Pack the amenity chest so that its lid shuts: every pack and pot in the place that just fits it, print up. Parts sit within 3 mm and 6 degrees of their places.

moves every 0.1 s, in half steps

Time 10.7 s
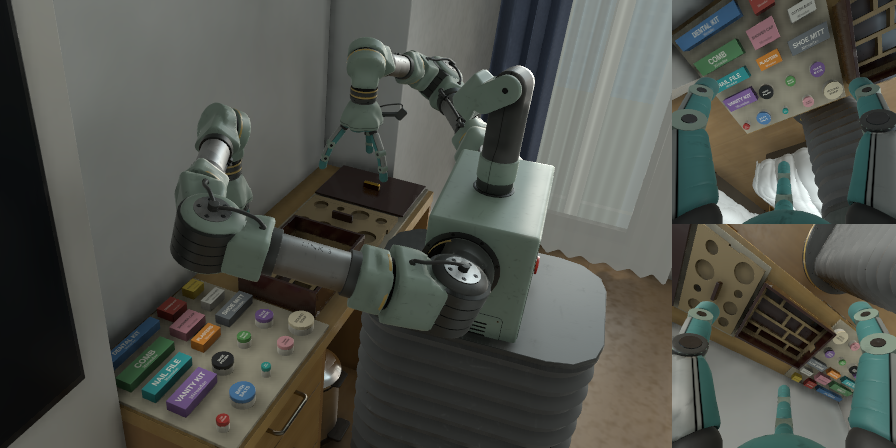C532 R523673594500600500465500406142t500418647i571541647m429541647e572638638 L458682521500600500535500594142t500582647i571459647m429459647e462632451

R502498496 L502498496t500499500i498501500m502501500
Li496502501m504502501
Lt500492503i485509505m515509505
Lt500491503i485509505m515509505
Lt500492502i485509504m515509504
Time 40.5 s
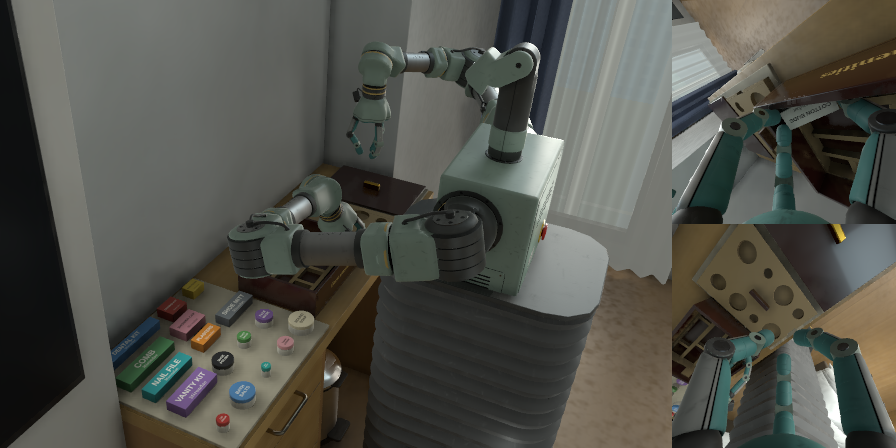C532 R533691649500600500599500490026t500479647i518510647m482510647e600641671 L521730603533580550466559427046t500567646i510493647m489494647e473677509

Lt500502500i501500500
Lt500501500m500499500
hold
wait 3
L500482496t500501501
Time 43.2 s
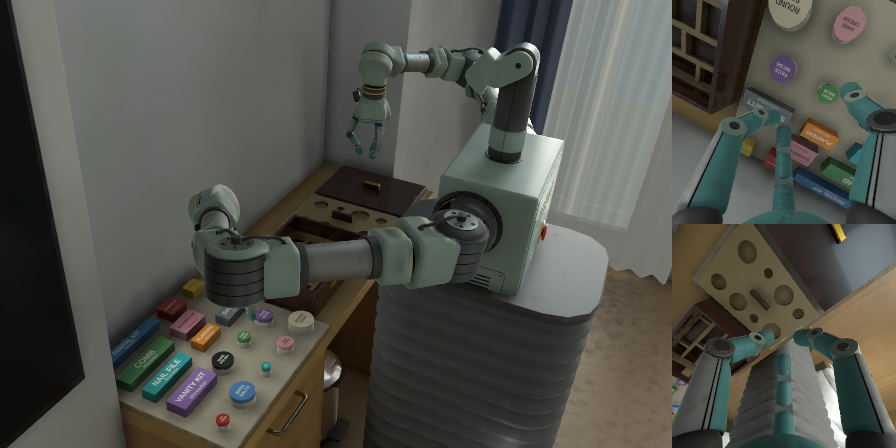C532 R533691649500600500599500490026t500479647i518510647m482510647e600641671 L459721531513597521551512415051t500573647i511493647m488493647e472650453

L402522385477450502500
L402522385478448504500
L402524385478448504500
L406524388478446506500
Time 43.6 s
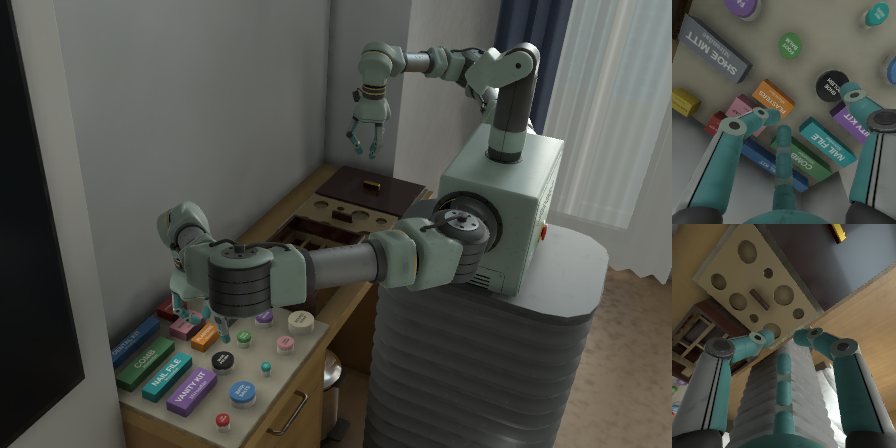C532 R533691649500600500599500490026t500479647i518510647m482510647e600641671 L443725513507599512572503430051t500573647i511493647m488493647e474650447

L409526391479446508500
L420526403480450510500e501504497
L430526416484458508500e496504506
L448524439488470508500
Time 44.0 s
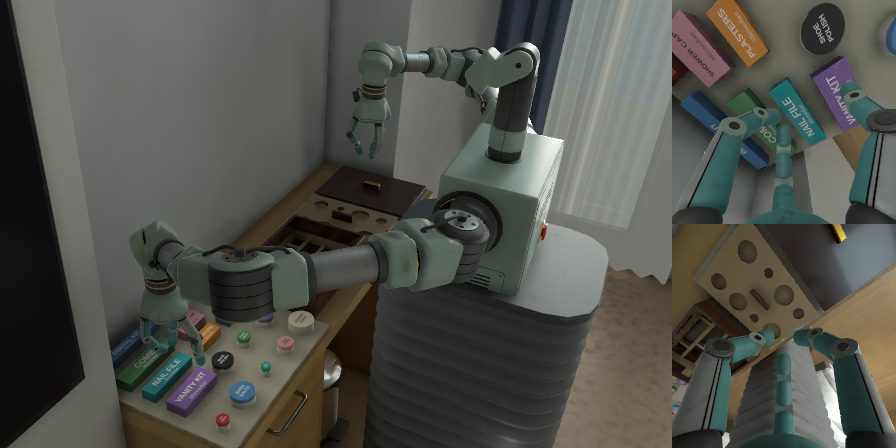C532 R533691649500600500599500490026t500479647i518510647m482510647e600641671 L430729498501600504587501451051t500573647i511493647m488493647e475650445

L463524456494480505500
hold
L491508486
hold
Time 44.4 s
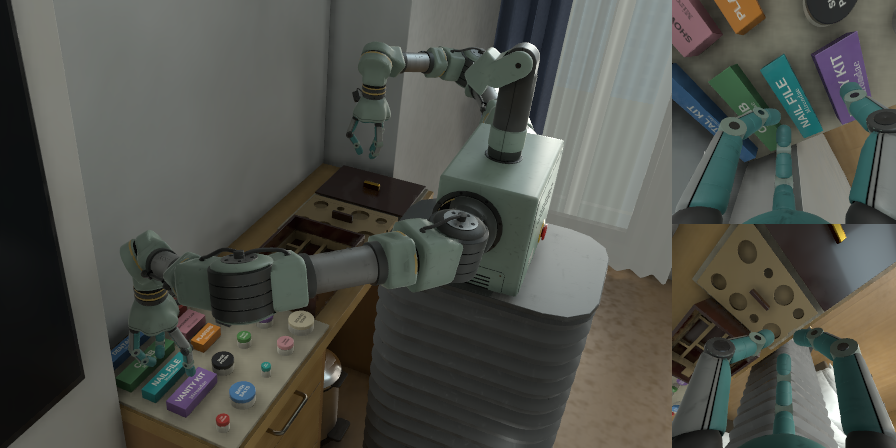C532 R533691649500600500599500490026t500479647i518510647m482510647e600641671 L426732494499600502590501457051t500573647i511493647m488493647e475651445

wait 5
L503498501
hold
hold
Lt500490502
L503496501
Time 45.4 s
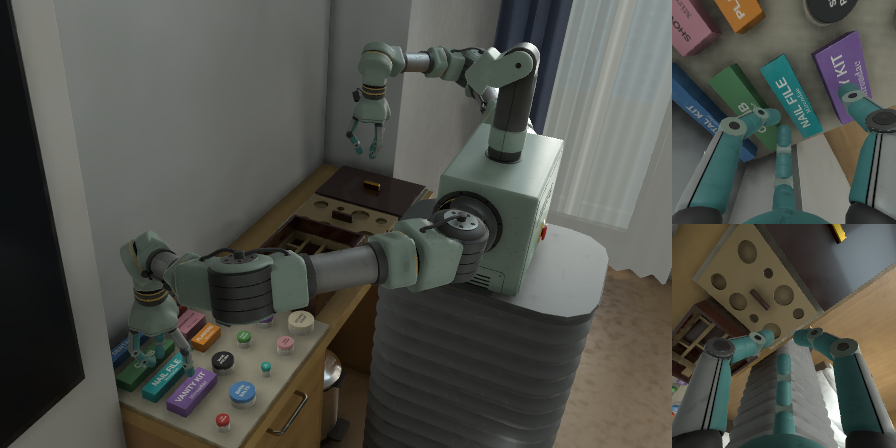C532 R533691649500600500599500490026t500479647i518510647m482510647e600641671 L426732494499600502590501457047t500568648i511493647m488493647e475651445

Lt500490502
Lt500491501
Lt500493500
Lt500494500
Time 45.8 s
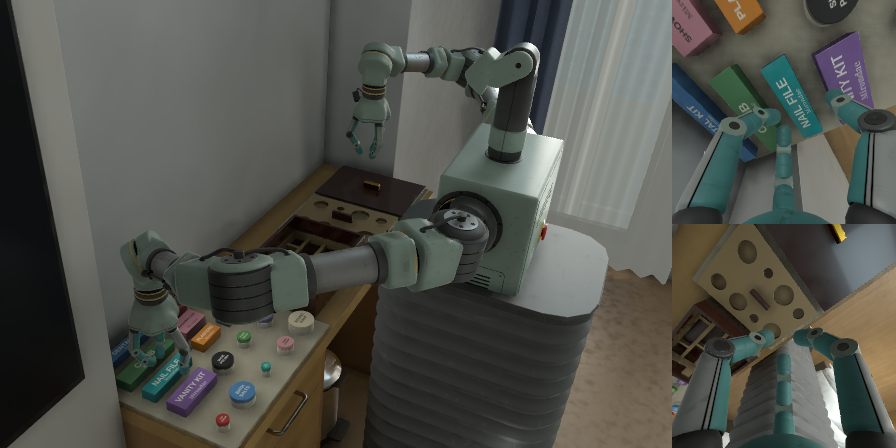C532 R533691649500600500599500490026t500479647i518510647m482510647e600641671 L426732494499600502590501457040t500557649i511493647m488493647e475651445

Lt500496500
Lt500496499
Lt500496499
Lt500497499
Lt500496499
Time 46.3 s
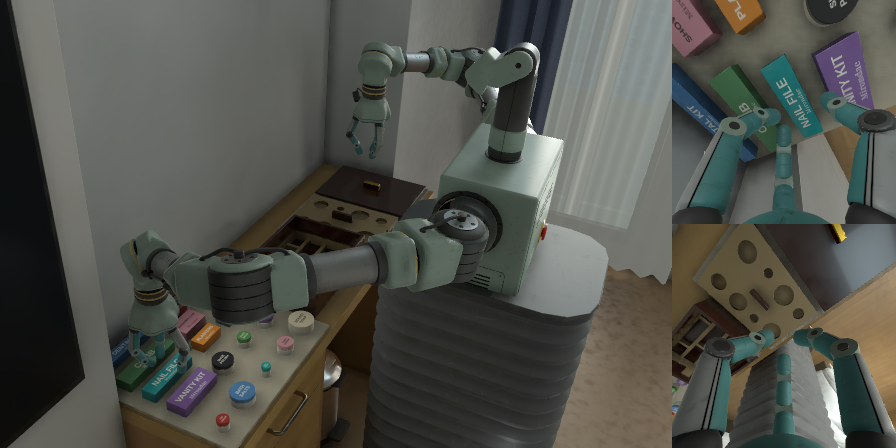C532 R533691649500600500599500490026t500479647i518510647m482510647e600641671 L426732494499600502590501457036t500551648i511493647m488493647e475651445

Lt500496499
Lt500496499
hold
L502500499i501500500
L502510499497500499500
L500522500
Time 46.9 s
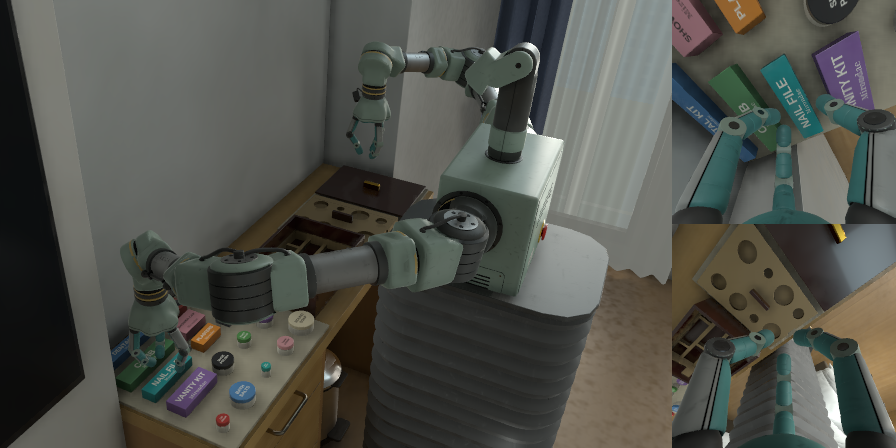C532 R533691649500600500599500490026t500479647i518510647m482510647e600641671 L426732494499600502590501457034t500547647i512493647m488493647e475651446

L501530502
L503532501
L502526499
L502518499
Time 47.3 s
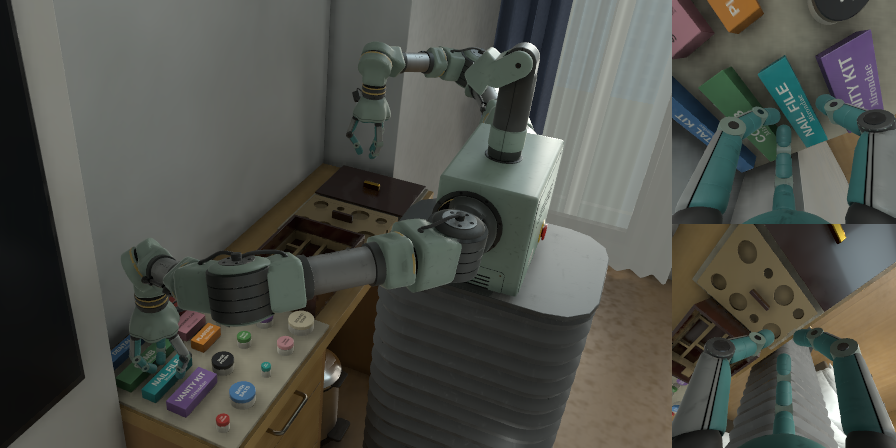C532 R533691649500600500599500490026t500479647i518510647m482510647e600641671 L426737495500600500590500457034t500547647i512493647m488493647e474654447

hold
L502502499
hold
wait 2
Lt500496500i498501500m501501500
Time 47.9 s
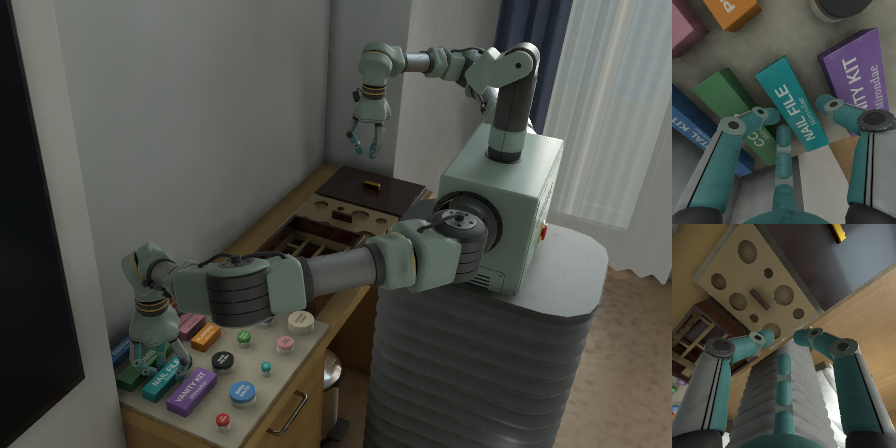C532 R533691649500600500599500490026t500479647i518510647m482510647e600641671 L426739495500600501590500457034t500547647i512493647m488493647e474655447

hold
Lt500496500
Lt500496500m501501500
Lt500496500
hold
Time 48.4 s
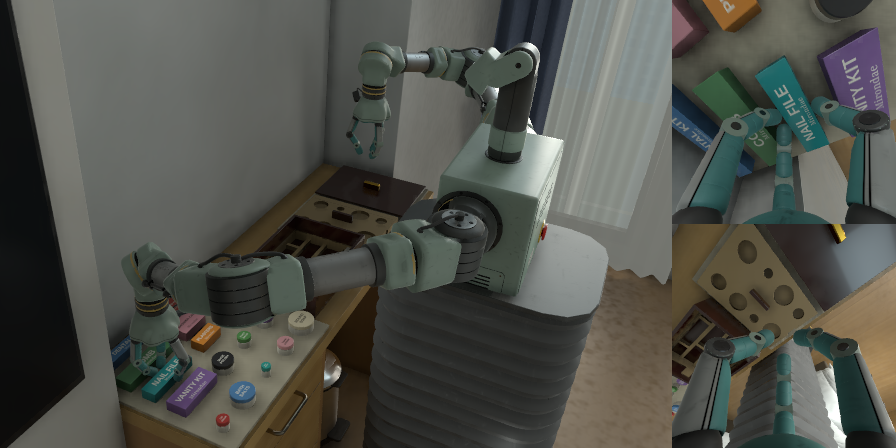C532 R533691649500600500599500490026t500479647i518510647m482510647e600641671 L426739495500600501590500457027t500541647i510494647m490494647e474655447

Lt500496500
Lt500496500
hold
Lt500496499i501500500
Li502501500m501501499
Lt500496499
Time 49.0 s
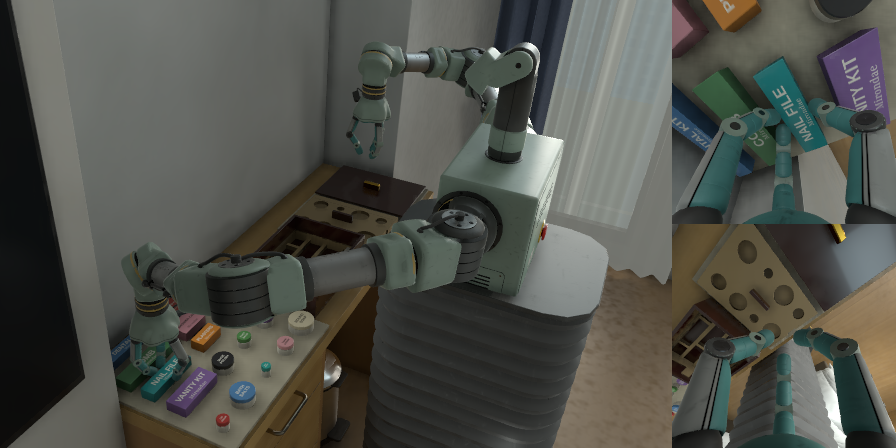C532 R533691649500600500599500490026t500479647i518510647m482510647e600641671 L426739494500600501590500457026t500538647i511493647m490493647e474655447

Lt500496499m500502499
hold
L502496499i500502499
L502488499
L502478499
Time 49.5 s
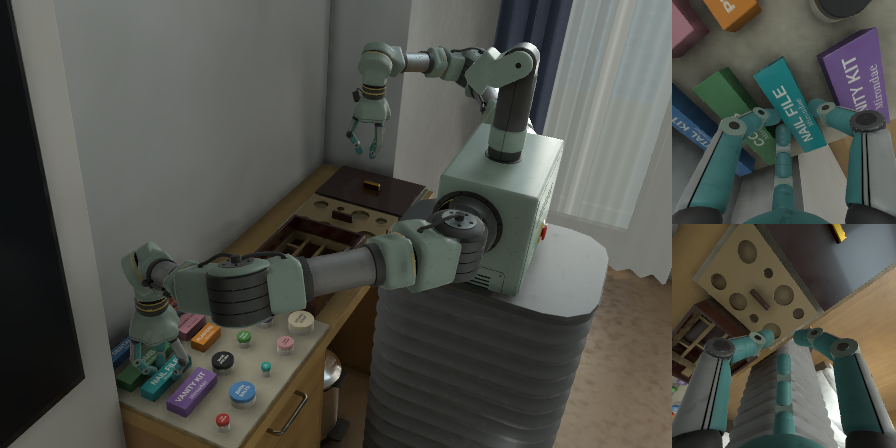C532 R533691649500600500599500490026t500479647i518510647m482510647e600641671 L426738494500600500590500457026t500538647i511493647m490493646e474655447

L502464499
L502452499
L502446499
L504448500
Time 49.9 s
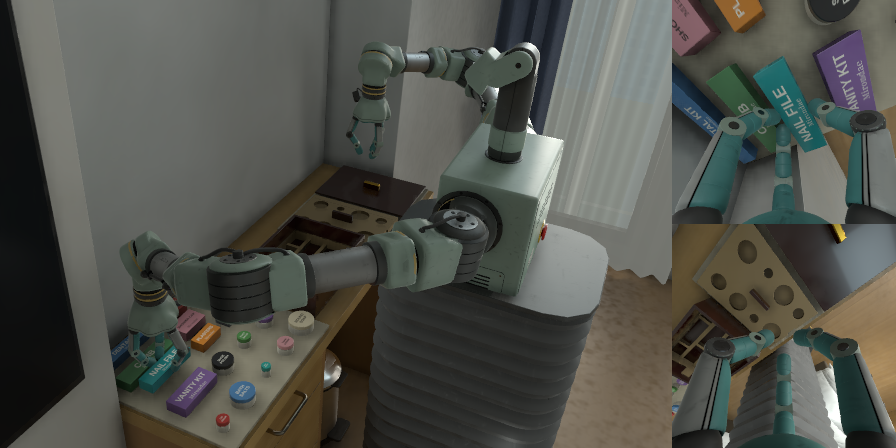C532 R533691649500600500599500490026t500479647i518510647m482510647e600641671 L426732494500600501590501457026t500538647i511493647m490493646e474652446

L504460500
hold
hold
hold
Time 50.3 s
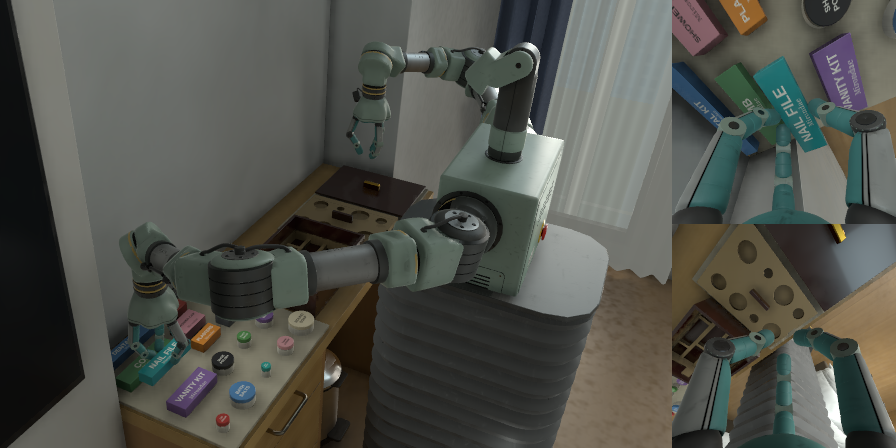C532 R533691649500600500599500490026t500479647i518510647m482510647e600641671 L426728495500600501590500457026t500538647i511493647m490493646e475650446

hold
L509482514
L517464530
L529450555501500502500
L542444577502502504500
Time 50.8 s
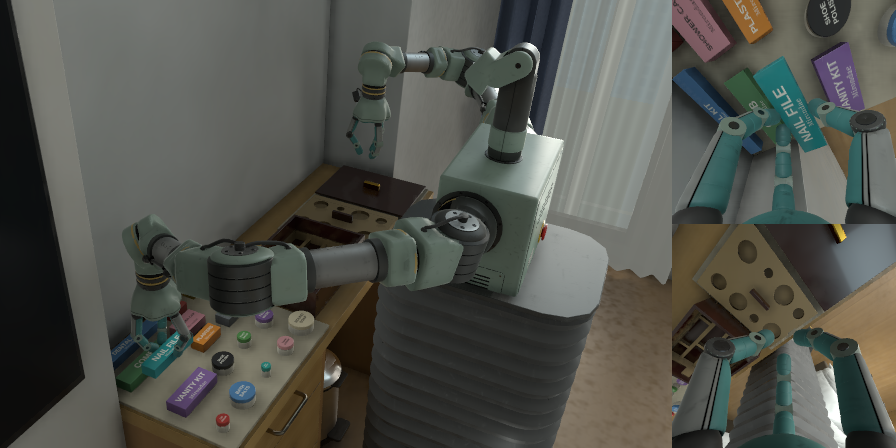C532 R533691649500600500599500490026t500479647i518510647m482510647e600641671 L428724498500600501590501457026t500538647i511493647m490493646e474648447

L552448599503502510500
L562454614504500513500
L570464626505500515500e484462559
L572472630508500516500
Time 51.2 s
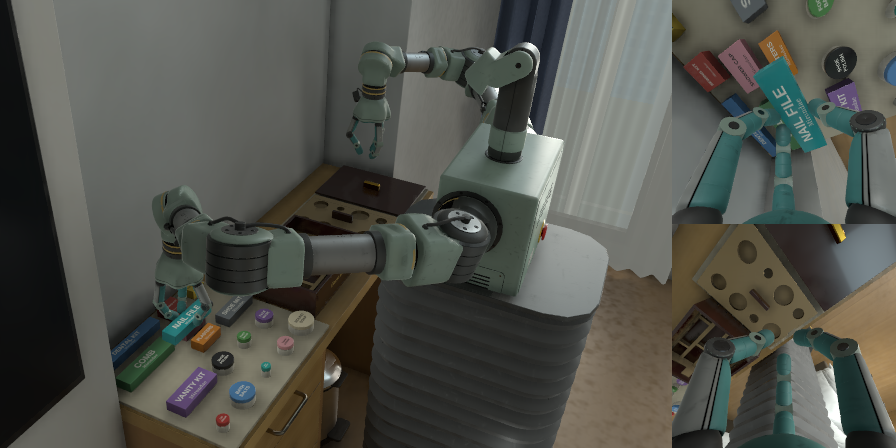C532 R533691649500600500599500490026t500479647i518510647m482510647e600641671 L436717514494600502590507456026t500538647i511493647m490493646e473642452

L575480632508502516500
L575484632509502518500
L575488632509502518500
L575492632509500518500
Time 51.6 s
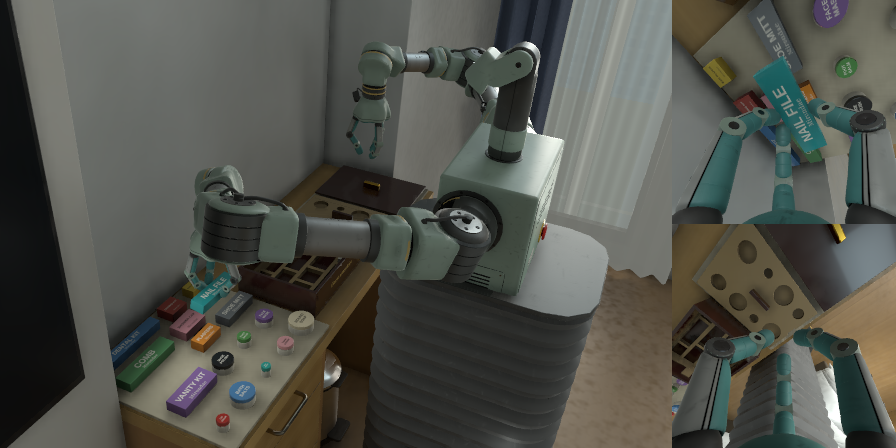C532 R533691649500600500599500490026t500479647i518510647m482510647e600641671 L447715535484599506588517456026t500538647i511493647m490493646e470637465

L575494632509500518500
L575498632508500521500
L575502632508502521500
L575506632508502521500
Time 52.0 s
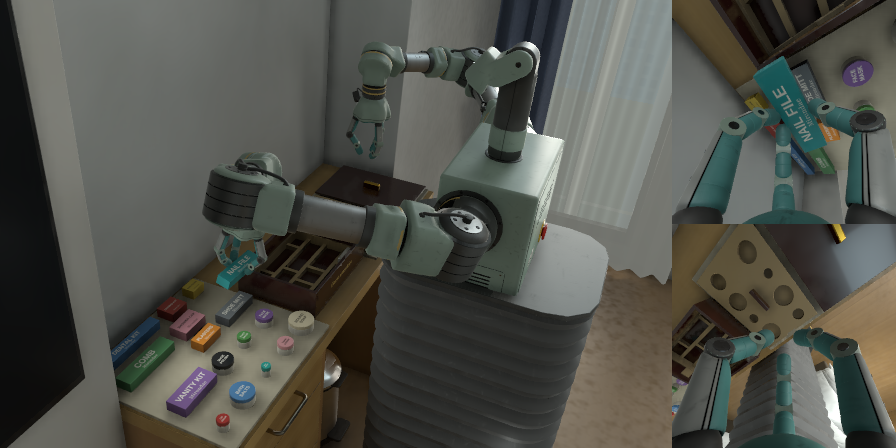C532 R533691649500600500599500490026t500479647i518510647m482510647e600641671 L457715556474596510586527457026t500538647i511493647m490493646e469634484

L575510632510502520500
L574514631510500520500
L573520629510500520500
L573526627510500520500
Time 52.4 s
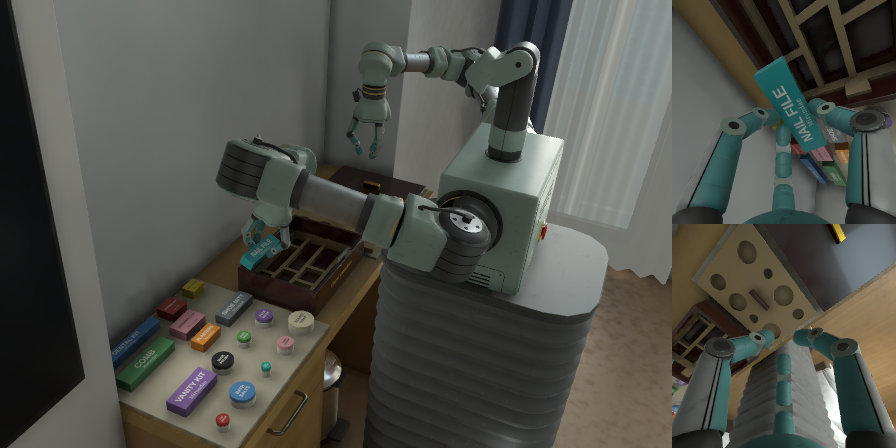C532 R533691649500600500599500490026t500479647i518510647m482510647e600641671 L468717577464592513582538458026t500538647i511493647m490493646e472634507

L568536618508502521500
L562544605510502520500
L548552581
L533554555505500511500
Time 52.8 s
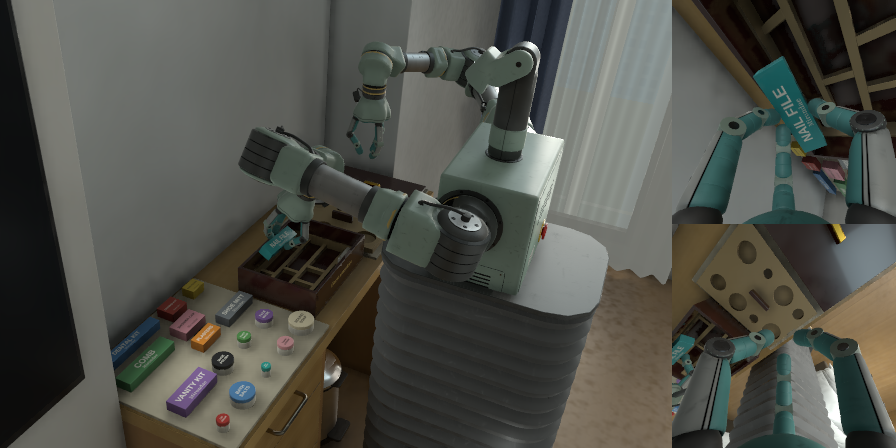C532 R533691649500600500599500490026t500479647i518510647m482510647e600641671 L478723594455588517578548459026t500538647i511493647m490493646e479638527

L518548529
L511536513
L504522503
hold
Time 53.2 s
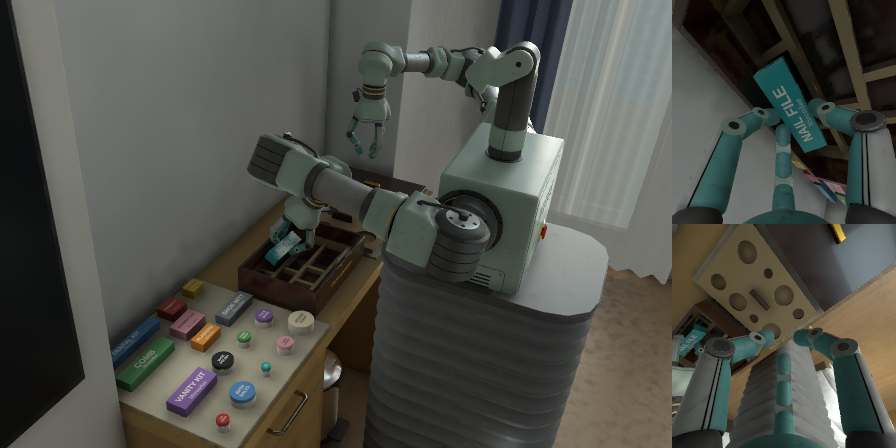C532 R533691649500600500599500490026t500479647i518510647m482510647e599641671 L480730598453586518577550460026t500538647i511493647m490493646e481644532

hold
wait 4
L500496496
hold
L500496496
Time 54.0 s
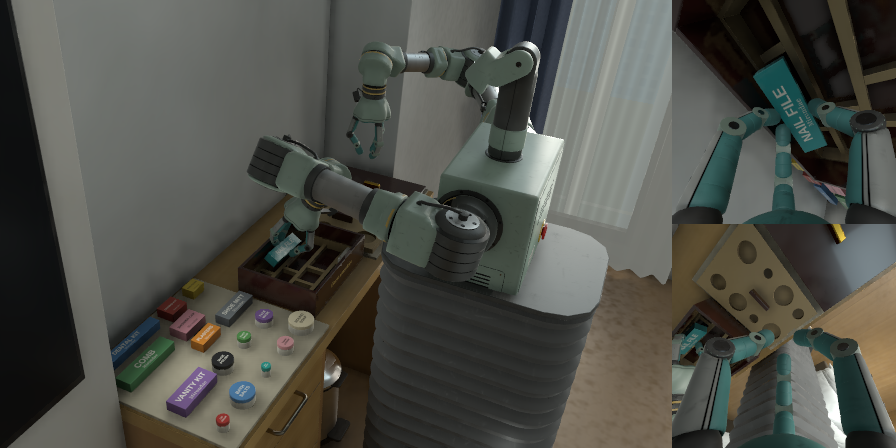C532 R533691649500600500599500490026t500479647i518510647m482510647e600641671 L480731598453586518577550460026t500538647i511493647m490493646e481645532

hold
hold
L498504496499498498500
L495510498500496496500
L495514498
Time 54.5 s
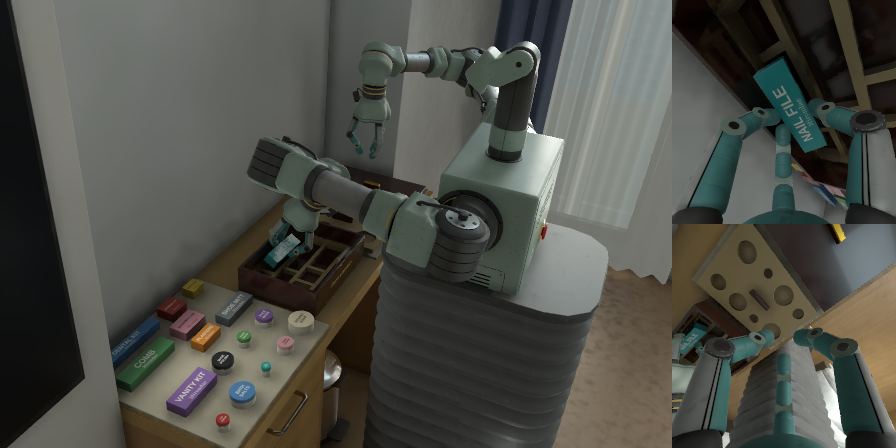C532 R533691649500600500599500490026t500479647i518510647m482510647e600641671 L479732598454587517578549461026t500538647i511493647m490493646e481645532

L496512497500498496500
L500508500499500498500
L501504502
L502504504502500499500
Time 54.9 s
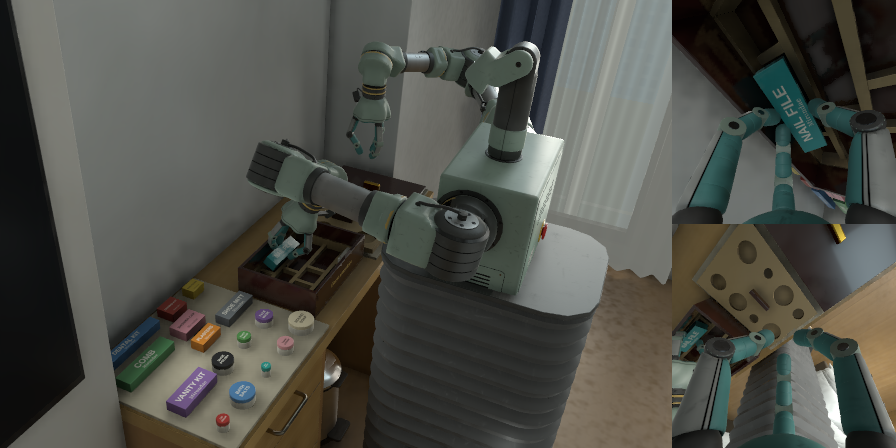C532 R533691649500600500599500490026t500479647i518510647m482510647e600641671 L479734599455588517579548461026t500538647i511493647m490493646e481647532

L500504500505500497500
L500504496507500497500
L498502492509500496500
hold
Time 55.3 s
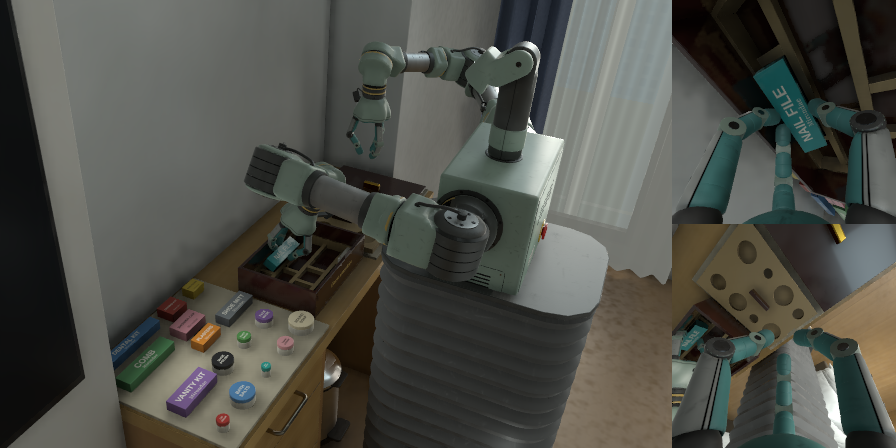C532 R533691649500600500599500490026t500479647i518510647m482510647e600641671 L478734599456588520579548462026t500538647i511493647m490493646e480648530

hold
hold
hold
Lt500504500i501500500m498500500
Lt500505501m497501500
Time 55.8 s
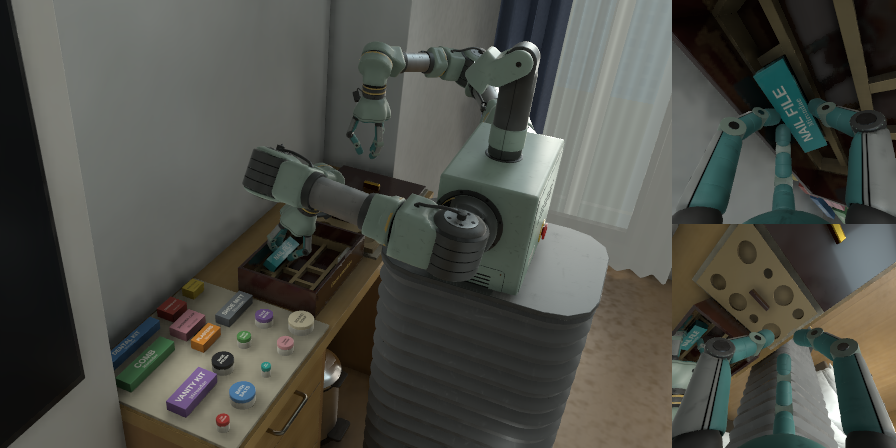C532 R533691649500600500599500490026t500479647i518510647m482510647e600641671 L478735598457588521580548463027t500539647i511493647m490493646e479649529

Li502500500
Lt500504500i501500500m499500500
hold
hold
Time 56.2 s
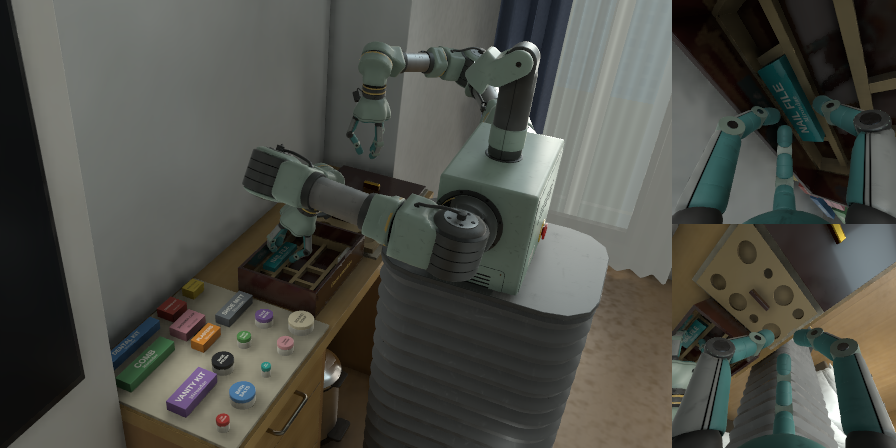C532 R533691649500600500599500490026t500479647i518510647m482510647e600641671 L478735598457588521580548463033t500545647i512493647m488494646e479649529

Lt500502499i499500500
hold
hold
Lt500501500
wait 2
L503482496
L503466492
L498442481
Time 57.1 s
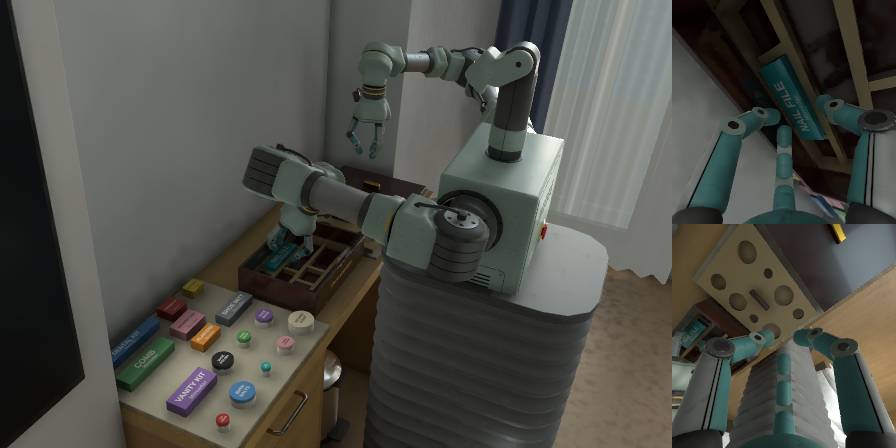C532 R533691649500600500599500490026t500479647i518510647m482510647e600641671 L478733598457588521580548463033t500547646i511493647m488494646e479647529

L491428462498500496500
L471426432496500491500
L455434402493500486500
L439452378490500480500
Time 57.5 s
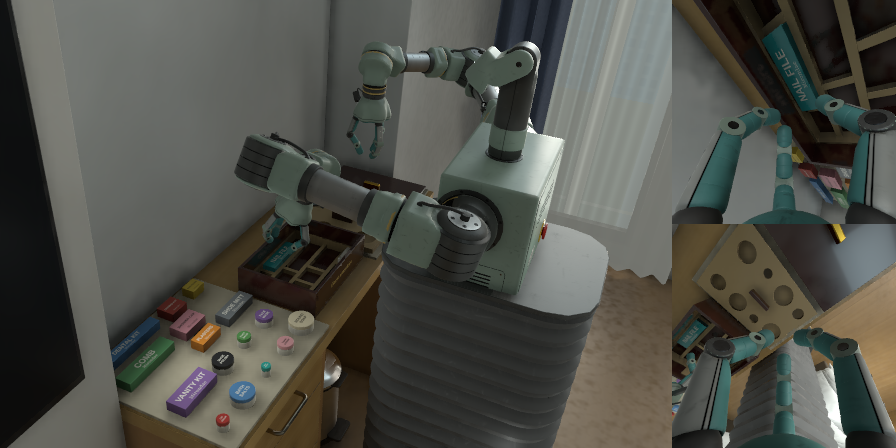C532 R533691649500600500599500490026t500479647i518510647m482510647e600641671 L475723590460589519581545462033t500547646i511493647m488494646e476639520

L433468366490500478500
L428486361489500477500
L428498361489500477500
L426506360488500475500
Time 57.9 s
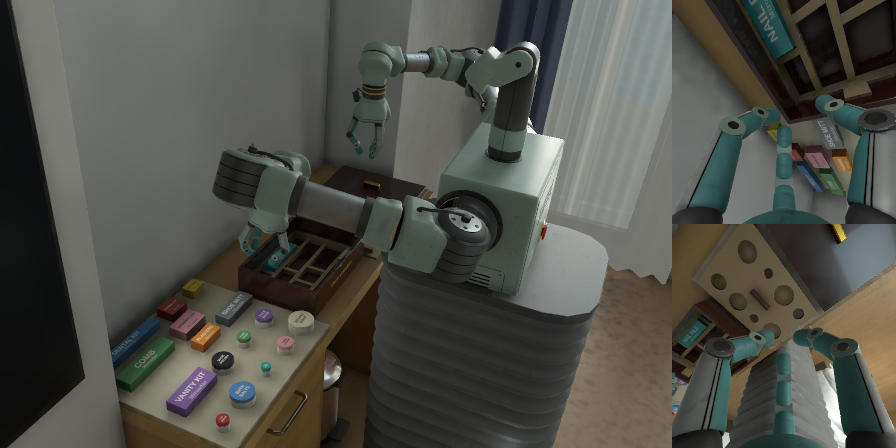C532 R533691649500600500599500490026t500479647i518510647m482510647e600641671 L465720570471595514586533460033t500547646i511493647m488494646e469636498

L428512361488502475500
L426520360488502475500
L427526362488502475500
L427530364486500476500
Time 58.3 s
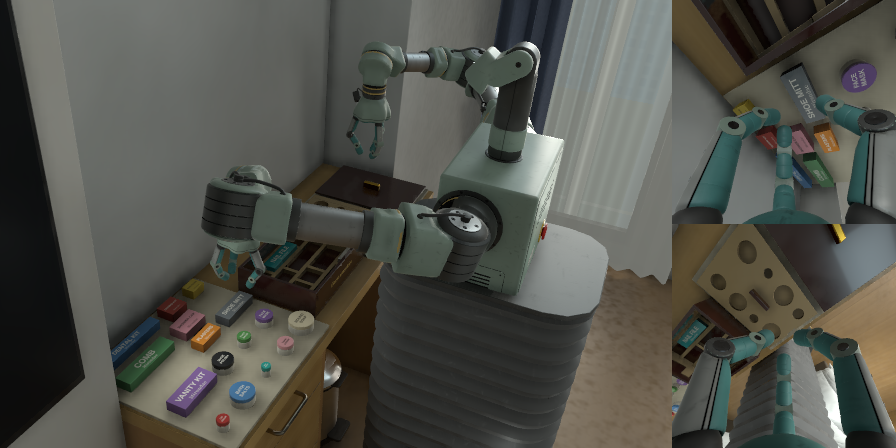C532 R533691649500600500599500490026t500479647i518510647m482510647e600641671 L454723549484598508589518457033t500547646i511493647m488494646e468640478

L432532369486500476500
L439532383490500478500
L448534401490500480500
L462532425493500486500
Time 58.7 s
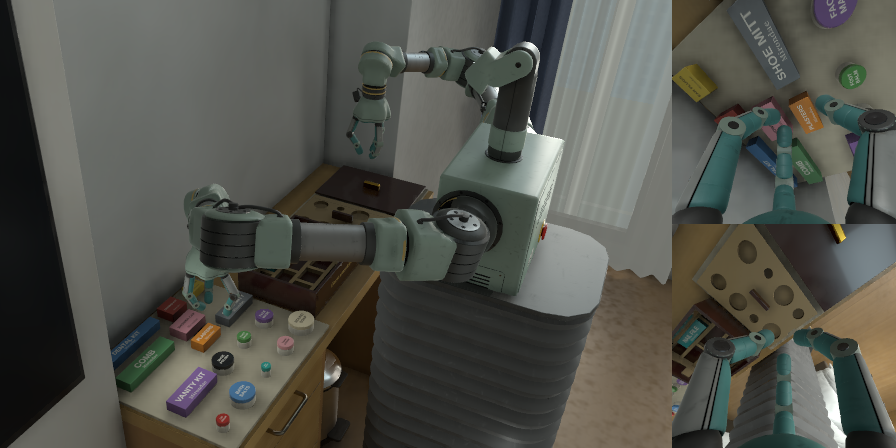C532 R533691649500600500599500490026t500479647i518510647m482510647e600641671 L444728530496600502590505457033t500547646i511493647m488494646e469645466

L475528448
L488520470
hold
hold
